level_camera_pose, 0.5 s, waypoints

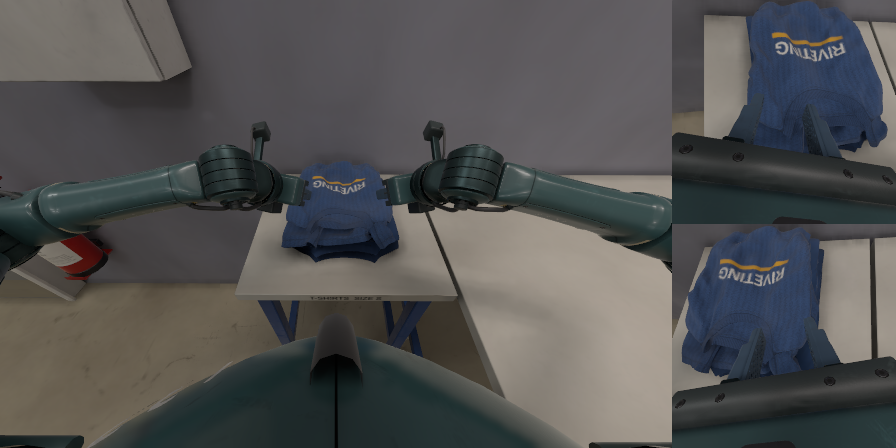R 123 300 389, -22 67 71, 96 1 29, 46. L -90 303 392, 22 67 71, 95 0 -30, 46. Base. Head 0 46. Camera 1287, 0 72 70, 100 0 0
R531575347478567571596501529046 L478576348522567571595500470046 B500500500 E500500

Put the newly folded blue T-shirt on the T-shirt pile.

R530593354486581558598502521039 L477594354513581558598500478038
